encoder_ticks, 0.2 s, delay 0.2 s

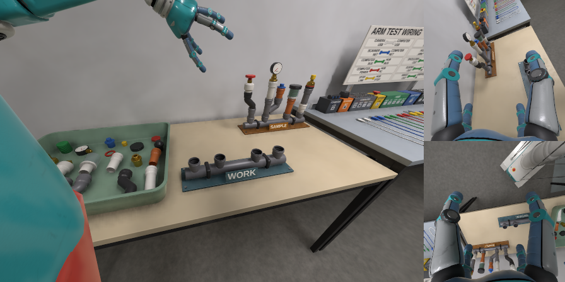R joints 109 40 -81 78 -67 94 151, 487 -100 467, 0 0 -100, 0 100 0, 126, tips 0 -73 123, 72 0 123, 0 72 123, -72 0 123. L joints 12 80 0 121 73 -50 124, 495 389 407, 77 -30 -56, -20 -95 24, 126, tips 0 73 123, 73 0 123, 0 -73 123, -73 0 123. Torso joints 523. Base. Head 43 33. Camera 141 61 397, 61 57 -55, 68 -73 0
3290,2506,1122,2937,1289,3118,3761,126,0,-73,123,72,0,123,0,72,123,-72,0,123,2182,2962,2053,3420,2880,1476,3456,126,0,73,123,73,0,123,0,-73,123,-73,0,123,523,0,0,2048,2536,2426

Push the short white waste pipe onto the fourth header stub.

3290,2506,1122,2937,1289,3118,3761,126,0,-73,123,72,0,123,0,72,123,-72,0,123,2146,2958,2073,3407,2930,1215,3483,126,0,73,123,73,0,123,0,-73,123,-73,0,123,523,0,0,2048,2536,2426
